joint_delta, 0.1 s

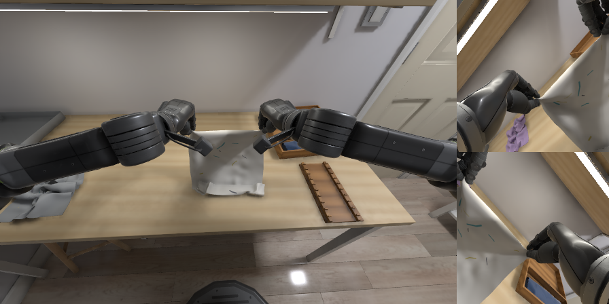R joints 97 51 -77 128 35 -73 62, 547 -135 204, 48 0 -88, 84 28 46, 0, tips 15 40 126, 21 53 126, 4 49 127, -12 47 122, -28 49 110. L joints 95 40 -74 127 30 -82 64, 544 85 211, 50 0 -87, -83 27 -48, 0, tips 14 -38 125, 23 -50 126, 3 -50 126, -12 -47 122, -28 -49 109. Torso joints 176. Base. Head -3 36. Camera 168 -5 497, 69 -4 -72, -5 -100 1

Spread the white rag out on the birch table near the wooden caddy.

R522510504525489490513500t501514495i499492497m500495497r500501499l500500500 L515503510526487481506500t502486495i498509497m500502499r500500500l500500500 B500500500 E500500
